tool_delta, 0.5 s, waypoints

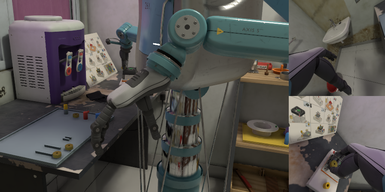R -101 321 1503, -1 100 -1, 5 1 100, 16, tips 15 31 124, 24 64 126, 6 60 124. L -26 241 482, 0 100 0, 90 0 43, 96, tips 15 12 123, 21 -106 124, 4 -106 125. Base. Camera 1163, 1 31 95, 100 -2 0

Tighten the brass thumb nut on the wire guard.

R503500499499499616485t504512497i500493497m500498499 L501500500 B500500500
